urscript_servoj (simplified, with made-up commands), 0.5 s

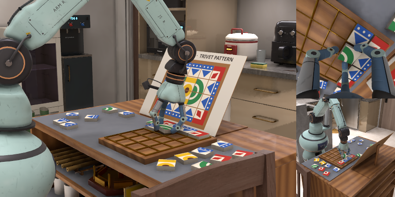R joints 14 34 101 11 49 -23, 442 -88 52, -15 15 -98, 99 3 -15, 48, tips 0 -29 145, 31 14 146, -29 14 146. Torso joints 286. Base. Camera -385 -1038 418, 61 76 -21, 78 -63 0
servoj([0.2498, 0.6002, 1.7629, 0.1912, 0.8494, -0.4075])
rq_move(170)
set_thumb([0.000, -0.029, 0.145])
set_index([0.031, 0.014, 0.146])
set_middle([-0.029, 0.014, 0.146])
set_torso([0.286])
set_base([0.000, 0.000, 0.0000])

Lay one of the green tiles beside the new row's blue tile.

servoj([0.2500, 0.6001, 1.7626, 0.1910, 0.8498, -0.4066])
rq_move(125)
set_thumb([0.000, -0.044, 0.147])
set_index([0.039, 0.023, 0.146])
set_middle([-0.039, 0.023, 0.147])
